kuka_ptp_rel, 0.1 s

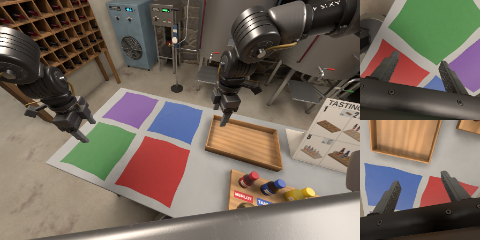R joints 121 29 -113 122 -70 19 91, 450 -203 232, 0 0 -100, -100 0 0, 76. L joints 122 42 -120 123 -72 15 77, 451 297 212, 0 0 -100, 100 0 0, 76. Torso joints 779. Base. Camera 128 -10 619, 63 -7 -77, -12 -99 0

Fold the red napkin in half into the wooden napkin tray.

R: PTP_REL {A1 -0.05, A2 -0.12, A3 0.01, A4 -0.19, A5 0.00, A6 0.03, A7 -0.06}
L: PTP_REL {A1 0.03, A2 0.12, A3 -0.03, A4 0.01, A5 -0.04, A6 0.01, A7 -0.12}
SET_base({forward 0.9, left 0.0, turn_left -0.22})
